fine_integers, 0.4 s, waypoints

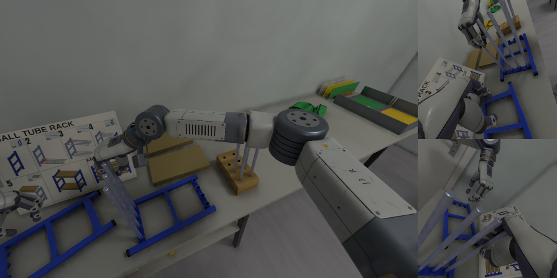R 440 275 234, 3 26 -97, -14 96 25, 6, tips 15 36 124, 24 54 125, 7 60 126, -10 43 56, -22 42 51. L 305 452 207, 0 0 -100, -83 56 0, 30, tips 16 -24 124, 24 -70 126, 6 -70 125, -10 -40 66, -21 -39 60. Base. Camera 129 -4 633, 75 0 -66, 0 -100 0
43973,27473,23354,-2131,30634,3983,620,1462,3558,12418,2413,5390,12493,672,5967,12577,-1040,4253,5627,-2189,4155,5137,30536,45245,20723,-14767,27696,41,3027,1555,-2437,12413,2362,-6962,12562,621,-6966,12496,-999,-4015,6589,-2141,-3931,5966,0,0,0

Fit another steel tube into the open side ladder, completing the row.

43972,27273,20354,-2196,30807,3444,2490,1464,2704,12416,2513,6653,12493,623,6877,12465,-1035,4103,6229,-2156,3945,5530,30931,45443,20495,-14788,27737,28,3031,1552,-2446,12414,2358,-6958,12563,620,-7019,12488,-1002,-4016,6590,-2118,-3932,5979,-6,-2,1
